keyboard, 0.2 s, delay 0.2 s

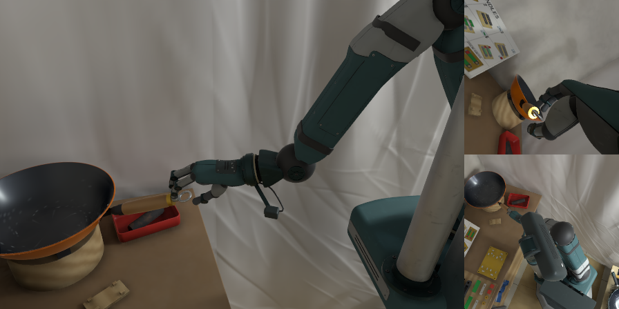R -92 461 587, -60 76 25, -80 -58 -14, 36, tips 15 21 125, 24 72 125, 7 72 125. Base. Camera 1468, 0 52 85, 100 -1 0

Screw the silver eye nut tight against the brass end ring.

> r1 s1 i2 q1 x23 thumb 0 10 0 index 0 -11 0 middle 0 -10 0
